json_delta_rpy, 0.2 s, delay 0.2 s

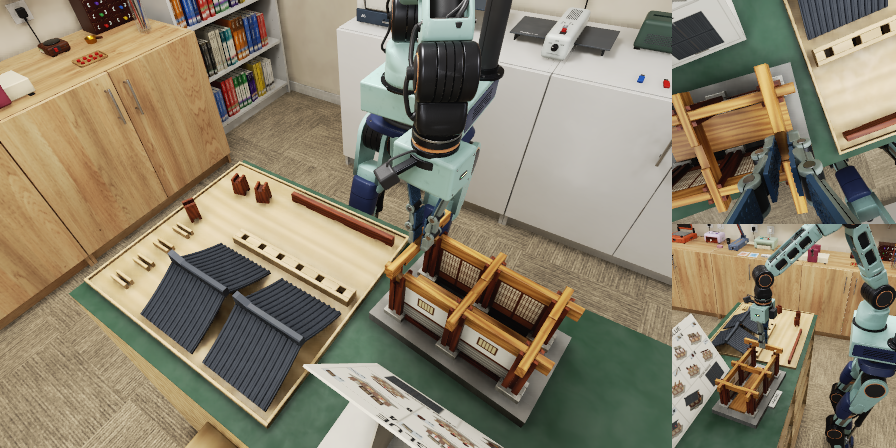R 445 238 183, 0 0 -100, -12 -99 0, 11. Base. Camera 880 407 691, -54 -43 -72, -57 82 -6

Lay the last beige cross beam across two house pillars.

{"arm": {"position": {"x": 0.2, "y": 0.5, "z": -0.7}, "rotation": {"roll": 0.3, "pitch": 0.2, "yaw": 0.1}, "grip": 0.00}}
